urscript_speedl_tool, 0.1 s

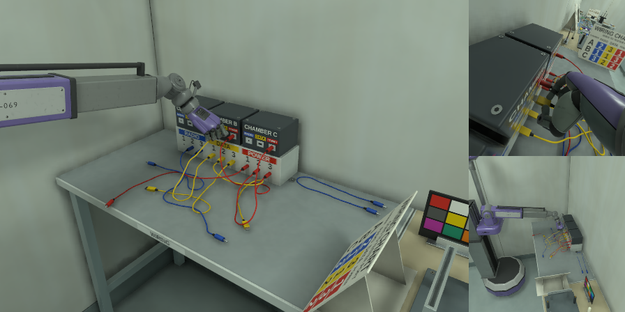R -70 535 1172, 17 93 34, 80 7 -59, 0, tips 18 34 105, 19 60 104, 7 32 72, -8 29 65, -17 30 58. Base. Camera 1423, -1 46 89, 100 2 0

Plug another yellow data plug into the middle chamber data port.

speedl(in_tool([0.013, -0.002, 0.005, 0.00, 0.00, 0.00]), a=5)
rq_move(253)
set_thumb([0.000, 0.000, 0.000])
set_index([0.000, 0.000, 0.000])
set_middle([0.000, 0.000, 0.000])
set_ring([0.000, 0.000, 0.000])
set_little([0.000, 0.000, 0.000])
set_base([0.000, 0.000, 0.00])
